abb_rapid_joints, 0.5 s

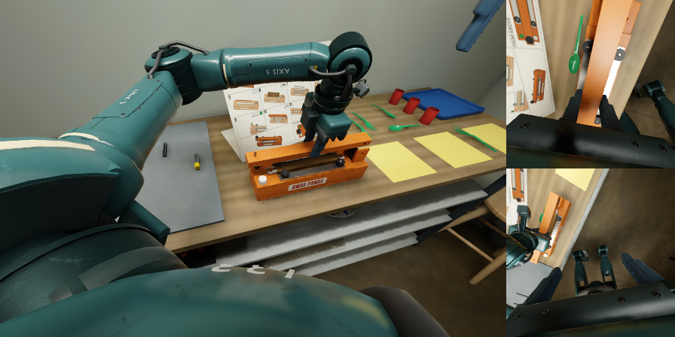R joints 149 14 -118 75 -34 99 -129, 412 -65 384, 0 0 -100, 0 -100 0, 110. L joints 93 32 -83 97 -94 101 24, 484 135 125, 9 10 -99, -64 -75 -14, 31. Torso joints 321. Base. Head 34 46. Camera 96 46 430, 57 39 -72, 57 -82 0
T_ROB_R: MoveAbsJ [148.6,13.9,-118.1,75.3,-34.2,98.5,-129.2], vmax, fine, tool0;
T_ROB_R: g_MoveTo 110.0;
T_ROB_L: MoveAbsJ [92.6,32.0,-83.5,97.2,-94.2,100.6,23.8], vmax, fine, tool0;
T_ROB_L: g_MoveTo 31.1;
Set_torso [320.9];
Set_base [0.0,0.0,0.0];
Set_head [34.4,45.8];

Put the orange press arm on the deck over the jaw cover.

T_ROB_R: MoveAbsJ [148.7,13.9,-118.1,75.3,-34.2,98.5,-129.1], vmax, fine, tool0;
T_ROB_L: MoveAbsJ [92.0,32.0,-83.9,97.8,-95.1,100.0,24.3], vmax, fine, tool0;
T_ROB_L: g_MoveTo 0.4;
